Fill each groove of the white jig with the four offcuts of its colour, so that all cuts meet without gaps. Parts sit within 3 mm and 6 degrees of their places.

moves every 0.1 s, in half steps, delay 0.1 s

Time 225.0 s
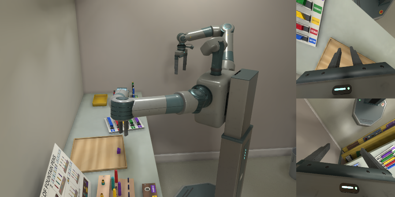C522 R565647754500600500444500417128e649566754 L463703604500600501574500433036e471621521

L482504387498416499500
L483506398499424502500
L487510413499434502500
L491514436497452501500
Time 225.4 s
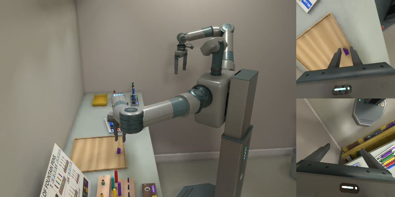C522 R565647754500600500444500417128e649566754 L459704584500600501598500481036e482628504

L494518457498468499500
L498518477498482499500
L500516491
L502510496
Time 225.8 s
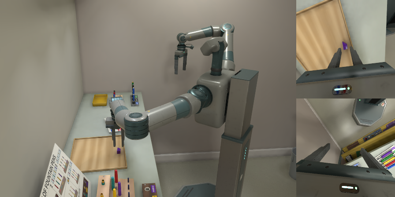C522 R565647754500600500444500417128e649566754 L458707577501600500600499500036e488631498

hold
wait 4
L504498502
hold
L504498502
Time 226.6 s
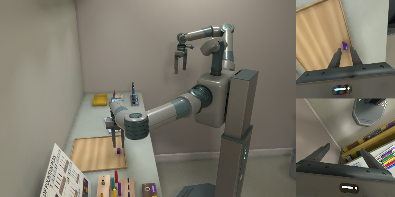C522 R565647754500600500444500417128e649566754 L458708576500600500600500500036e488631498

hold
L502498501
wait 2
L500512500
L500526500
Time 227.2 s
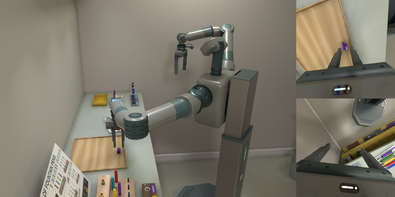C522 R565647754500600500444500417128e649566754 L458708577500600500600500500036e488631498

L500536500
L501536498
L501526498
L503516499
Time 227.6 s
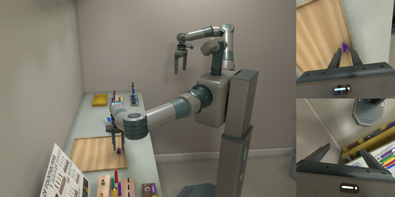C522 R565647754500600500444500417128e649566754 L458714577501600499600499500036e487632499

hold
hold
hold
L502498501502500501464
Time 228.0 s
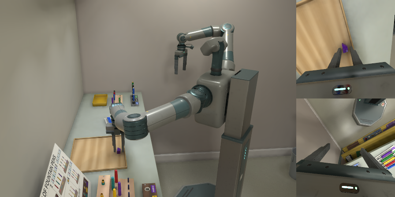C522 R565647754500600500444500417128e649566754 L458715577500600500600500500036e487632499

hold
hold
hold
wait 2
L503486499
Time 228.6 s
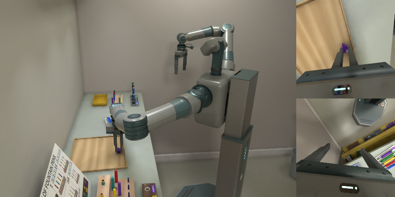C522 R565647754500600500444500417128e649566754 L458715577500600500600500500019e487633498

L503474499
L502458501
L503450504499502502500e498486504
L505454518500512500500e488478516
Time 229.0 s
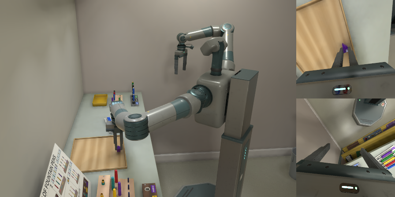C522 R565647754500600500444500417128e649566754 L458711577500600500600500500019e488632498

L507464537498526499500
L509476563498544499500
L513482587500560500500
L516486604500572500500
